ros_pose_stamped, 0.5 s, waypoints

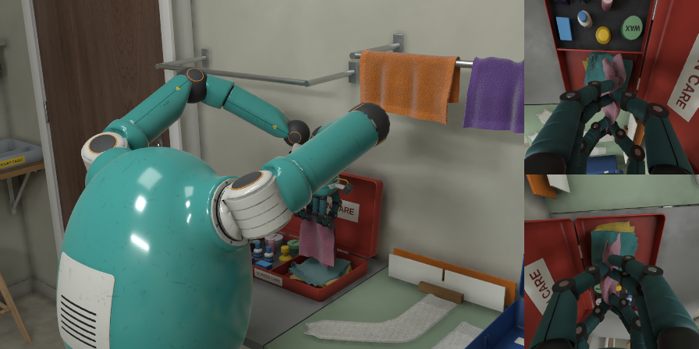R 522 -17 173, 9 4 -99, -100 -2 -9, 0, tips 0 -13 145, 12 3 145, -12 1 147. L 526 59 175, 11 -4 -99, 99 1 11, 0, tips 0 9 144, 12 -4 145, -12 -4 146. Base. Camera -799 -1034 846, 69 65 -31, 68 -73 -4
right_pose: {position: {x: 0.5219, y: -0.0171, z: 0.1734}, orientation: {x: -0.713, y: 0.700, z: -0.019, w: 0.047}}
right_gripper: {position: 0.0000}
right_thumb: {thumb_x: 0.0000, thumb_y: -0.0125, thumb_z: 0.1451}
right_index: {index_x: 0.0115, index_y: 0.0033, index_z: 0.1451}
right_middle: {middle_x: -0.0115, middle_y: 0.0011, middle_z: 0.1470}
left_pose: {position: {x: 0.5260, y: 0.0587, z: 0.1754}, orientation: {x: 0.704, y: 0.708, z: 0.023, w: 0.053}}
left_gripper: {position: 0.0000}
left_thumb: {thumb_x: 0.0000, thumb_y: 0.0087, thumb_z: 0.1439}
left_index: {index_x: 0.0115, index_y: -0.0037, index_z: 0.1453}
left_middle: {middle_x: -0.0115, middle_y: -0.0040, middle_z: 0.1458}
base: {forward: 0.0000, left: 0.0000, turn_left: 0.000}

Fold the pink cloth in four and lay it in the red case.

right_pose: {position: {x: 0.5513, y: -0.0166, z: 0.1558}, orientation: {x: -0.712, y: 0.699, z: -0.032, w: 0.061}}
right_thumb: {thumb_x: 0.0000, thumb_y: 0.0097, thumb_z: 0.1336}
right_index: {index_x: 0.0115, index_y: -0.0111, index_z: 0.1375}
right_middle: {middle_x: -0.0115, middle_y: -0.0175, middle_z: 0.1366}
left_pose: {position: {x: 0.5551, y: 0.0582, z: 0.1574}, orientation: {x: 0.703, y: 0.707, z: 0.038, w: 0.065}}
left_thumb: {thumb_x: 0.0000, thumb_y: -0.0098, thumb_z: 0.1340}
left_index: {index_x: 0.0115, index_y: 0.0094, index_z: 0.1389}
left_middle: {middle_x: -0.0115, middle_y: 0.0112, middle_z: 0.1375}
